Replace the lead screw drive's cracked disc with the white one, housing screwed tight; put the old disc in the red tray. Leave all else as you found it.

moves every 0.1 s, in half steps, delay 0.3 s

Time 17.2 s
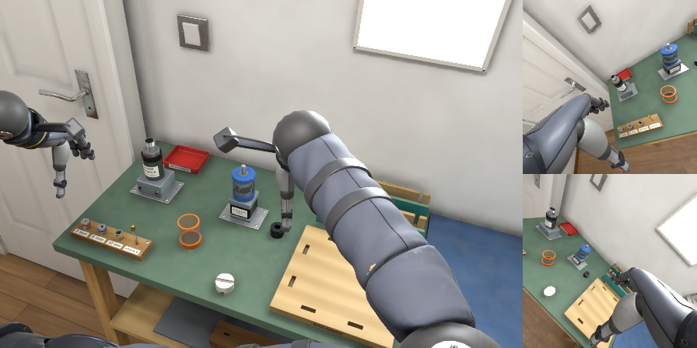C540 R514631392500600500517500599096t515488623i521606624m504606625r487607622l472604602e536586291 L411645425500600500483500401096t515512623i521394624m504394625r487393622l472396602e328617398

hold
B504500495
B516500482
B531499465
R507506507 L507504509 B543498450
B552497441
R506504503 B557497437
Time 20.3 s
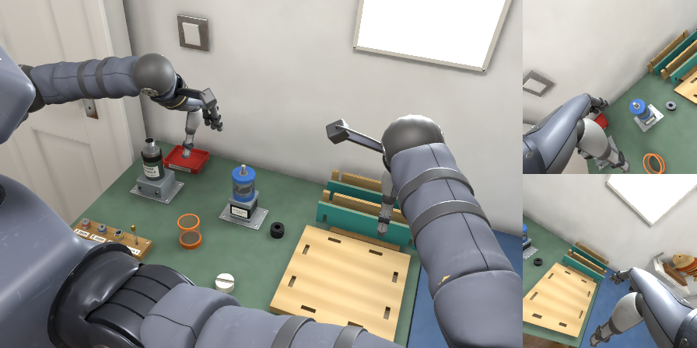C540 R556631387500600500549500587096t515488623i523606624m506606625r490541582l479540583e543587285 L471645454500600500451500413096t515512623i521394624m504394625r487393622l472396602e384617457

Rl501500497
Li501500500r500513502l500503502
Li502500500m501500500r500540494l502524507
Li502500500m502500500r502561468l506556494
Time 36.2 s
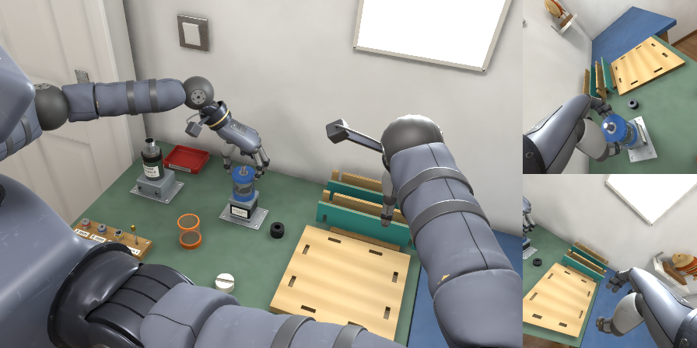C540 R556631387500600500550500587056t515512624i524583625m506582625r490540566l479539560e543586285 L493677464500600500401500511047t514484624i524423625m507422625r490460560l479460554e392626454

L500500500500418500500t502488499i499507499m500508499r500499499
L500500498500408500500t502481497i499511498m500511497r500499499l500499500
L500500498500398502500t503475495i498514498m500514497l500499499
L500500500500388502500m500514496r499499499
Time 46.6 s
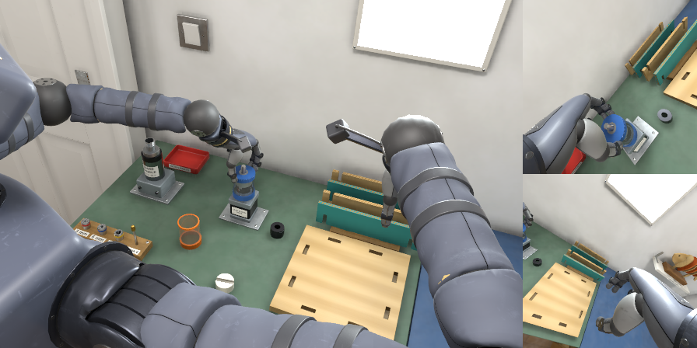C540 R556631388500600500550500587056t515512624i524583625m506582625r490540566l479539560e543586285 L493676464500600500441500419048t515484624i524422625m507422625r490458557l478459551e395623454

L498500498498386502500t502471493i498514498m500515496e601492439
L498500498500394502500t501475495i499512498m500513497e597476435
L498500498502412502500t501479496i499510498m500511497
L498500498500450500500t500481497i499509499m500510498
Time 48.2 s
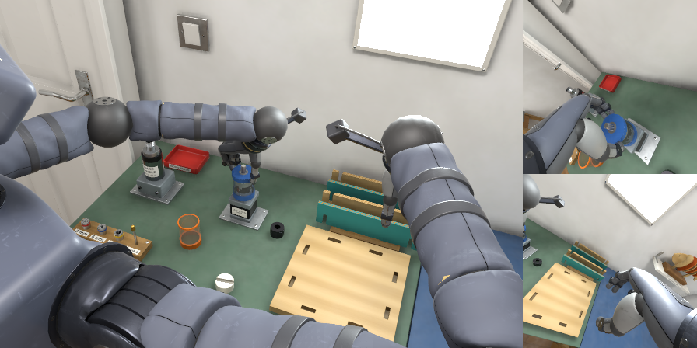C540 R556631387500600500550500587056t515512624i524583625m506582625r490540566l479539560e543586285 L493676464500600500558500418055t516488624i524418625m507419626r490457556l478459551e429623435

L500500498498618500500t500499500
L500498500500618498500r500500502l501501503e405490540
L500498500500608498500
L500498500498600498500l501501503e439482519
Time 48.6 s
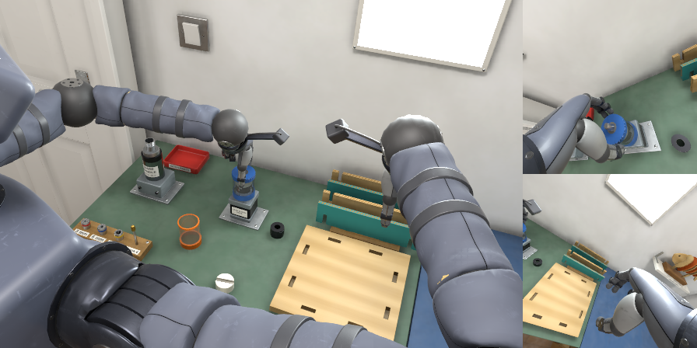C540 R556631388500600500550500587056t515512624i524583625m506582625r490540566l479539560e543586285 L493676464499600500480500402059t515491624i524416625m507416626r490459561l478460555e410620448

L500500502498590498500r499500502l500500502
L502496504500580498500
L502498502500574498500r500500502
L500500502498572498500
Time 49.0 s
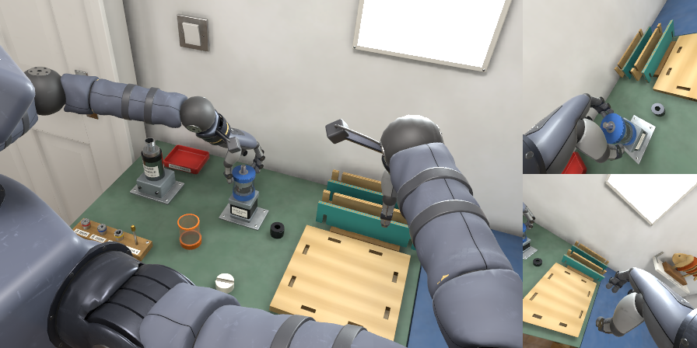C540 R556631388500600500550500587056t515512624i524583625m506582625r490540566l479539560e543586285 L492677464499600500416499446058t515490624i524416625m507416626r490459563l479461558e393618455

L500500502498572500500r500501501
L500498500500574500500
L500500500502574500500
L502500500500580500500e562528474
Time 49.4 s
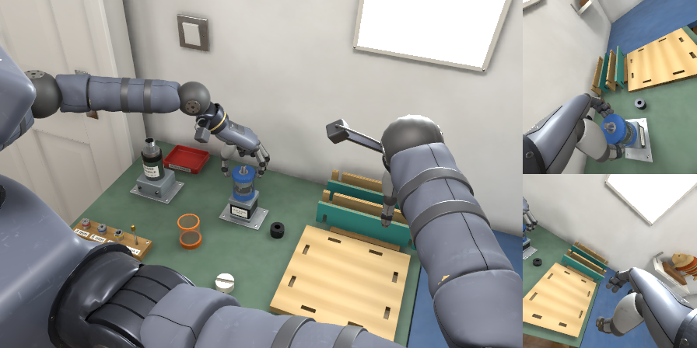C540 R556631387500600500550500587056t515512624i524583625m506582625r490540566l479539560e543586285 L493676464500600500400500506058t515490624i524416625m507416626r490459566l479461559e391621455

L502500500500586500500
L500502498500580500500t500495500i500505500m500505500
L500500500502558500500
L498498500502534500500t500495500i500505500m500506500
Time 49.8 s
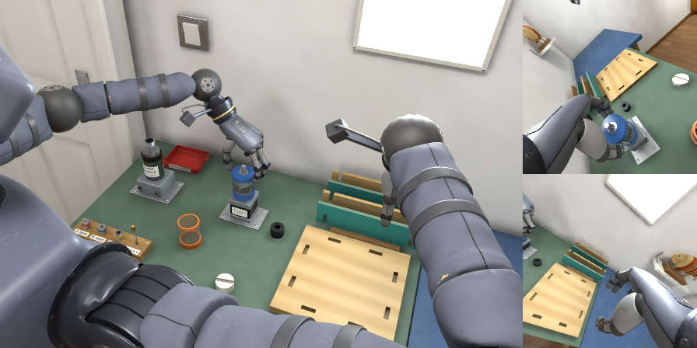C540 R556631388500600500550500587056t515512624i524583625m506582625r490540566l479539560e543586285 L493676464500600500416500554058t515490624i524416625m507416626r490460566l479461559e399626452

L498498500t499498500i500501500m500502500
L498500502500498500500t500479497i499509499m499509498r500500498l500500499
L500500502500478500500t502462490i499517497m499517495r500500497l501500497
L500500502500458500500t503455485i498522495m499521492r500500497
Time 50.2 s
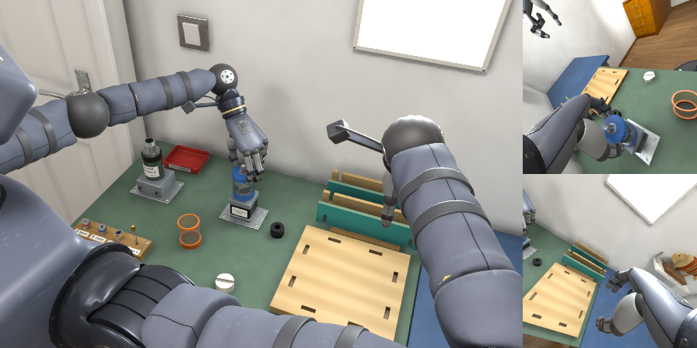C540 R556631387500600500550500587056t515512624i524583625m506582625r490540566l479539560e543586286 L493676464500600500442500581051t516487625i524421625m507422626r490460566l479461559e415625445

L500500502500432500500t503460487i498519496m500519493r500500497l501499497e413508538
L500500502502412500500t502463489i498519496m500519494r500500497
L500500500500412500500t501470492i498515497m500516496r500500497l500500498
L500500500500420498500t500478495i498512498m500512497r500500497l500500498
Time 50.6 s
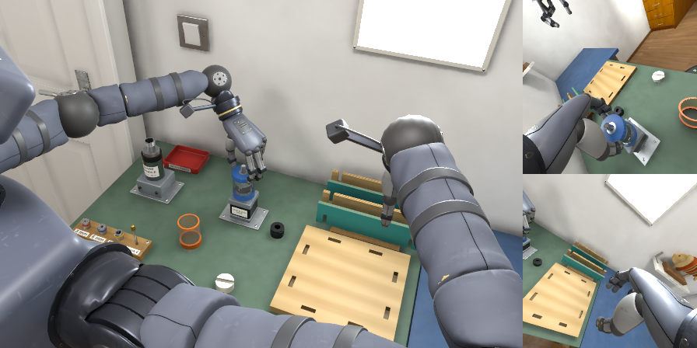C540 R556631387500600500550500587056t515512624i524583625m506582625r490540566l479539560e543586285 L493676464500600500420500560046t516484624i524423625m506423625r490460562l479461556e404627450

L500500502500424500500t500484497i499508499m500509498l500500498
L500500502500424500500t500489499i499506500m500506499r500499497l500499498
L500500502500424500500t500491499i499504499m500505499l500499498
L498500500500422500500t500492499r500499499
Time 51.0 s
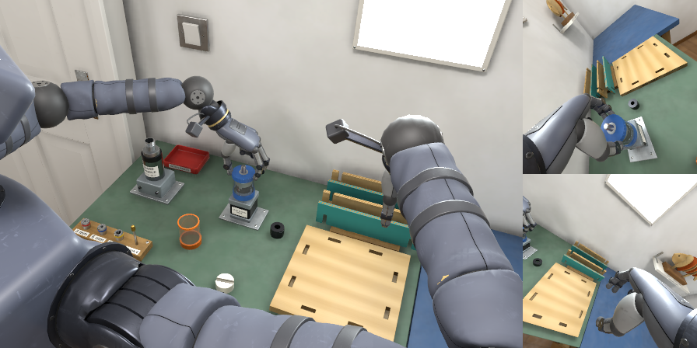C540 R556631387500600500550500587056t515512624i524583625m506582625r490540566l479539560e543586285 L493676464500600500400500502047t516485624i524423625m507422625r490460559l479460553e390624455

L498500500500418500500t501487498i499506499m500507498r500498499l500499499
L500500502500410500500t501481497i499511499m499511498l500499500
L500500502500402500500t502472494i498515498m499516496
L498500500500392500500t502470493i498516498m499516496
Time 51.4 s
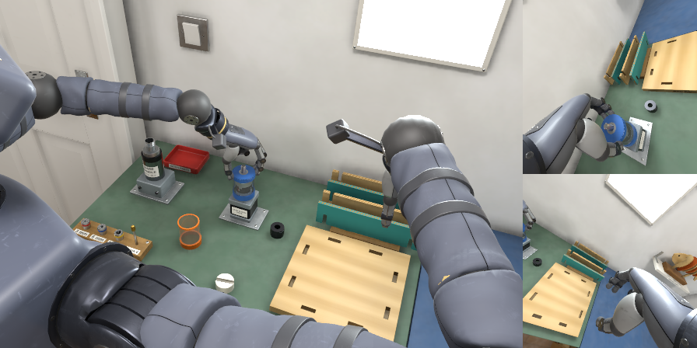C540 R556631387500600500550500587056t515512624i524583625m506582625r490540566l479539560e543586285 L493676464500600500411500454048t516485624i524422625m507422625r490459557l478459552e390620456

L498500500500384500500t502471494i498515498m500515496
L498500500500380500500t501474494i498513497m500514496l500500499e598506453
L498500500500382500500t501477495i498511498m500511497
L498500500500390502500t501481497i498509499m500509498e597504435
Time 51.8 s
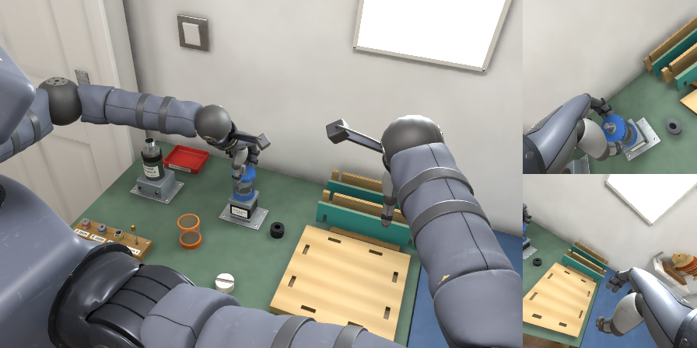C540 R556631387500600500550500587056t515512624i524583625m506582625r490540566l479539560e543586285 L493676464500600500468500405046t516484624i524423626m506423625r490458556l478458552e401622452

L498500498500398502500t501484497i499508499m500508498r499499499e592488432
L500498498500426500500t500485498i499508499
L500494498500468500500i499507499
L498494500t500484498i499508499
